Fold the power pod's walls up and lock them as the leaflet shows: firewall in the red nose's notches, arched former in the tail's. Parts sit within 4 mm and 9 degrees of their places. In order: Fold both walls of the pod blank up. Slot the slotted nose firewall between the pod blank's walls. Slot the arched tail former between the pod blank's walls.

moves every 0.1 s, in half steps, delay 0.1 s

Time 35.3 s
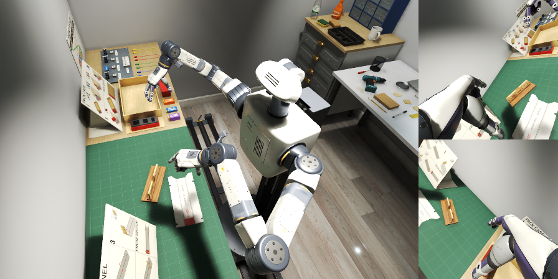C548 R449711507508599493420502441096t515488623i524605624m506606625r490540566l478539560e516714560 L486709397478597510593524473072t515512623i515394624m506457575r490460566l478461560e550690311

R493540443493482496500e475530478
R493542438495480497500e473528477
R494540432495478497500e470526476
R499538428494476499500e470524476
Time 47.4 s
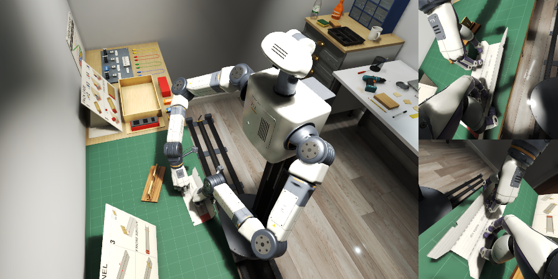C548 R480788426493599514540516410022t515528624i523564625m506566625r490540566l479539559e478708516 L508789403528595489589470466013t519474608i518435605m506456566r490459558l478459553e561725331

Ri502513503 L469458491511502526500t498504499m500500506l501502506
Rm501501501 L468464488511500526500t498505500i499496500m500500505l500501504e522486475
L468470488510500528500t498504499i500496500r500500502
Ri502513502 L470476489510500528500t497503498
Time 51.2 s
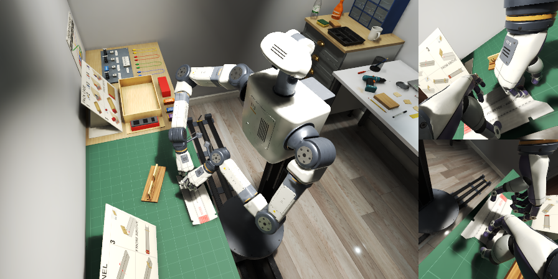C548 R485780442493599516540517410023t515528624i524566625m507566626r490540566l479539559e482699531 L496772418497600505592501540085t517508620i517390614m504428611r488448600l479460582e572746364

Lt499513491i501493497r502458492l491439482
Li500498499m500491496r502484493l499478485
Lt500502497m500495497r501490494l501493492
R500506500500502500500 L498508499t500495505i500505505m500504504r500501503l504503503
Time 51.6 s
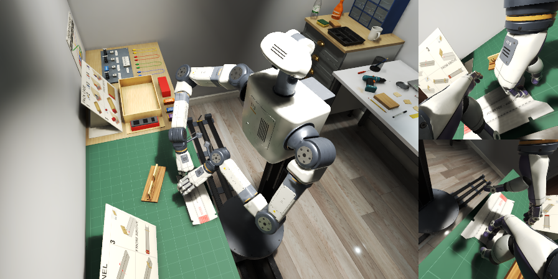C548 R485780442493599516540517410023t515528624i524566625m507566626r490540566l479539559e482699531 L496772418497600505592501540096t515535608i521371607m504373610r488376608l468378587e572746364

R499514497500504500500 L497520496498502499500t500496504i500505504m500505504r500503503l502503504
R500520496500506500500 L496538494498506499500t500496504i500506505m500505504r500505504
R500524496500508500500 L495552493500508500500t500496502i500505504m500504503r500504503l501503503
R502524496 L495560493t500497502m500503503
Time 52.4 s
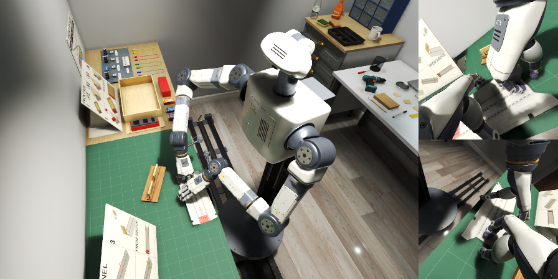C548 R485787441494599516535517408023t515528624i524566625m507566626r490540566l479539559e483703529 L494788417498600504594501535096t515527614i521379615m504379616r488379612l472384593e575746362

L500514500t500498501i500503501m500502500
Ri500502501 Lt500488505i500507503m500504501
Ri500503501m499502500 Lt500497501i500501501m500501500
Lt500492503i500503502m500502501r500505504l500505504
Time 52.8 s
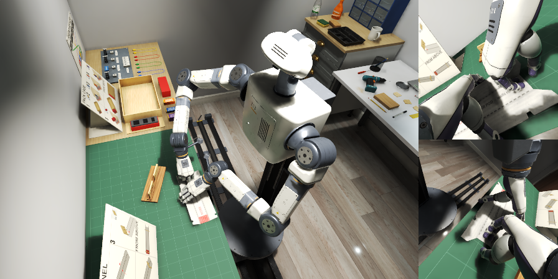C548 R485788441494599515535516408021t515528624i524563625m507564625r490540566l479539559e483703529 L494792417498600504594501535096t515524616i521384617m504382617r488382614l472385594e576746362

Ri500504502m500502501 Lt501487505i500507502m500503501
Ri500505502 Lt501482506i500510503m500505501
L498498499t501482506i500509503m500504501
Ri501506501 Lt501481506i500509504m500504502r499502501l500502501
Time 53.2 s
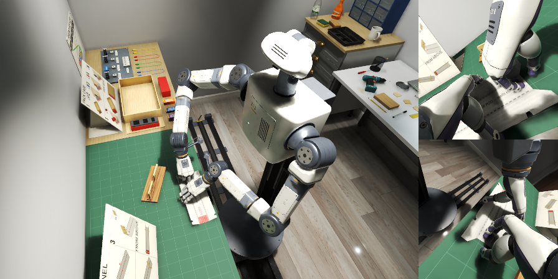C548 R485788441494599515535516408021t515528624i523563625m506565625r490540566l479539559e483703529 L494791417497600504594501535096t515519618i521387618m504386618r488386618l472389598e576746362

L496500498i500510504r499503501
Ri501507501 L496500498t501482505i500512505m500503502r500505502
L496498498t501481505i500513505m500503502l500502502
Ri501507502 L496498498500498500500t502481504m500503502
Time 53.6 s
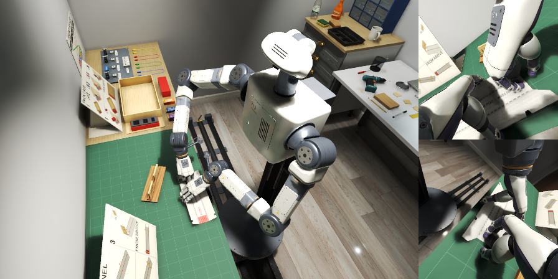C548 R485788441494599515535516408021t515528624i523563625m506565625r490540566l479539559e483703529 L495790417497600504594501535096t514516620i521388619m504390621r487388619l472391598e576746362

Ri501508502m500501501 L496498498t502480504i499513505m500503502
L496496498t502480504m500503501r500502501l500504502
L496494498t502481504i499513504r500502501l500504502
Ri501509502m500501501 L496494498i499514504m500502501r500503501l500502501
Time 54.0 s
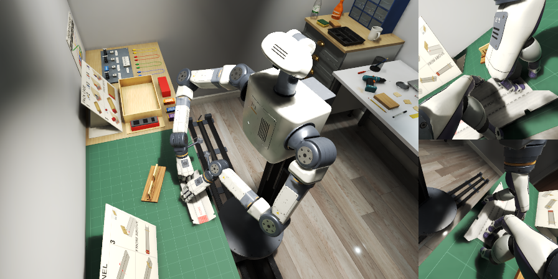C548 R485788441494599515535516408021t515528624i523564625m506566625r490540566l479539559e483703529 L495789417497600504593501536096t514512621i521391621m504394623r488391620l472393601e576746362

Ri502509502 L496494498t502481503i499514504m500504502l500499500
L496492498t502479504i499514505m500505502
Ri502510502 L496492498r500506502
L496492498t503478505i499516504m500505501l500502501
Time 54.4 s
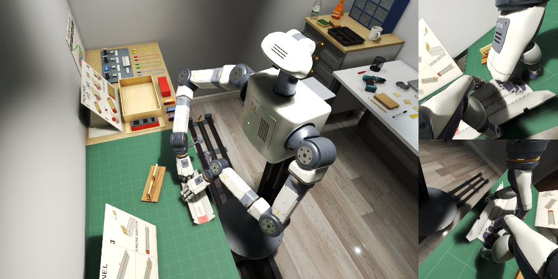C548 R485788441494599515535516408022t515528624i523564625m506566625r490540566l479539559e483703529 L495787417497600504594501535095t514507623i521396624m504399625r488394621l472394601e575746362

L496494498t503479504m500504501
Ri502510502 L494496499
Ri502511502 L494498499t503479502i500511502m500502500l500499499
L495498497t503476502i500514501m500505500l500498499
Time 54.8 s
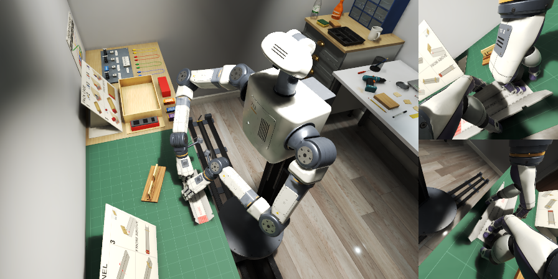C548 R485788441494599515535516408022t515528624i524564625m506566625r490540566l479539559e483703529 L495785417497600504594501535084t513502625i520403626m504404626r488399623l472396602e575746362

L496496498
L496496498t504479500i499512500m500504499
L496496500t505481500i499510500m500504500l500502501
Ri501511502 L496496500t505483499i499511500m500504500
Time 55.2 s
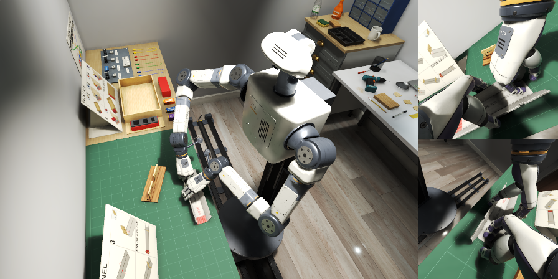C548 R485788441494599515535516408022t515528624i524565625m506566626r490540566l479539559e483703529 L495784417498600504594500535070t513493627i521409627m504408626r488399623l472394601e575746362

Rr499500500 Lt503485498i499512500m500506500
L498496499i499512499m500506499l500499499
L498496499t502487497i499513499m500507500l500498499
Rr500501500 L498496499t502484496i499514498m500508500
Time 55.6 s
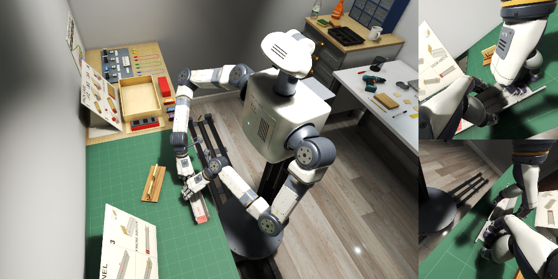C548 R485788441494599515535516408022t515528624i524565625m506566626r490540566l479539559e483703529 L494784417498600504593501536057t516485626i520413626m504412625r488399623l472396602e575746362

Ri502510502 L498496499t501481496i500517498m500510500
Lt501480495i500519497m500512499l500502501
Rm500500499 Lt500480495i500520497m500512499
Lt500480494
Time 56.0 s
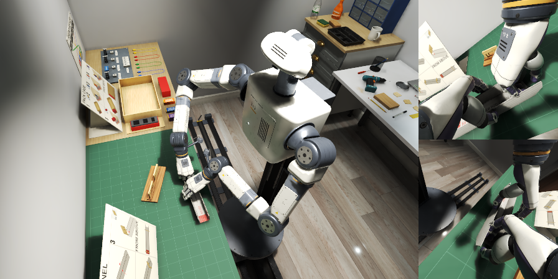C548 R485787441494599514536516408023t515528624i524566626m506566626r490540566l479539559e483703529 L494783417498600504593501536047t517480624i520418626m504418626r488399623l472395602e575746362

Rm500499500 Lt500483496m500506500l500498499
L498498499t499488497i500509498r500499499
Lt499493499i500507499m500503500r500498499
R500506504t500503499i500501500m500498499 Lt499496499i500505499l500501501
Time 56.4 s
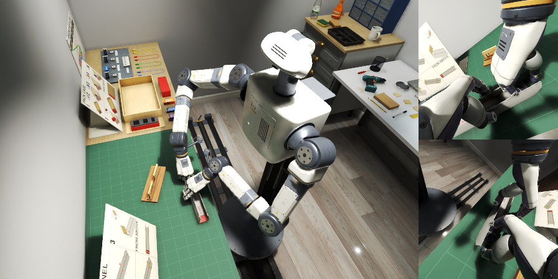C548 R485787441494599515535516408023t515528624i524566626m506566626r490541566l479539559e483703529 L494783417497600504593501536039t516478624i520425625m504424626r488399622l472394601e575746362

R500492504t501509498i500495499m500495498r500500498l500500499 Lt499498500i500504500m500502500
R501468503t501515496i499491498m499493497r500500497l500500497 Lt499498500i501503500
R500438500t502518494i499489497m499492497r500500497 Lt499498500i501502500m500501499
R488424501t499493502i500502501m500502502r500500502l500500502 Lt499497500
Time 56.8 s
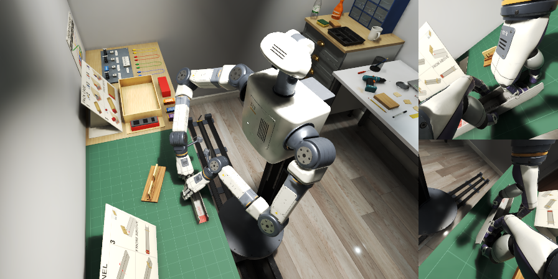C548 R485785441494599516535517408009t516537622i523561625m506561624r490540564l479539558e483702530 L494783417497600504593501536044t515483624i521425625m504424626r488397622l472395602e575746362

R465428502r500500502l500500502 Lt500497500
R446448504499508497500r500500502 Lt500494499
R433472504494522495500t500496501m500502500l501500501e497474510 Lt501489499i499506500m500503500
R437492504488540492500 Lt501484498i499508499m500504500r500501500
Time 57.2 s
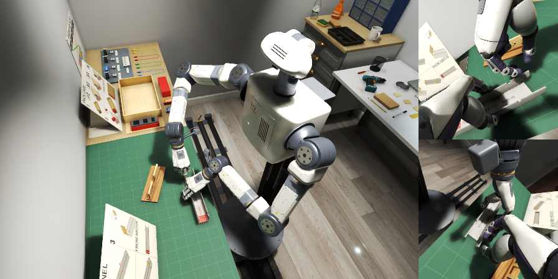C548 R479771442494599516534517407016t515531624i523563626m506562626r490540566l478539559e482695533 L494783417497600504593501536048t515486625i521424625m504423626r488397622l472395602e575746362

R450498506486554488500 Lt501481496i500510498
R463498506482560486500 Lt500486497i500509498
R466498505482562486500 Lt500492499i500506499
R466498505481562488500 Lt500497500i500504500m500502499
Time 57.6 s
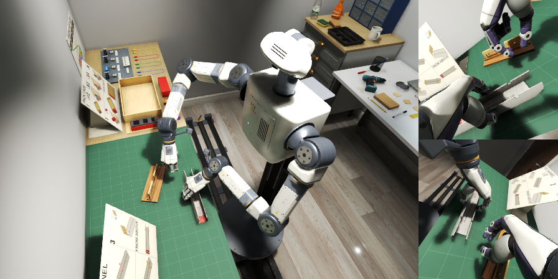C548 R469770442506600506501506400018t515530624i523563626m506563625r490540566l479539560e484693537 L494783417497600504593501536039t515478624i521426625m504424626r488398622l472395602e575746362

R466498505482564486500 Lt500498500i500503500
R468498506482562486500 Lt501498500i500502500
R470498505482562486500 Lt501498500
R470498507481562488500 Lt500498500i500502500
